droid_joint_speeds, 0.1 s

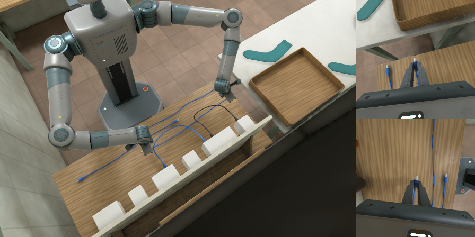R joints 84 25 -101 96 -98 79 -11, 603 -93 75, 0 -3 -100, -99 11 0, 14. L joints 94 59 -121 102 -115 82 -42, 564 528 74, 2 47 -88, 100 -5 0, 14. Torso joints 726. Base. Camera 989 -157 1396, -32 22 -92, 51 86 3

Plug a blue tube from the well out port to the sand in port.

[0.00, 0.00, 0.00, 0.00, 0.00, 0.00, 0.00, 1.00, 0.00, 0.00, 0.00, 0.00, 0.00, 0.00, 0.00, 1.00, 0.000, 0.000, 0.000, 0.00]
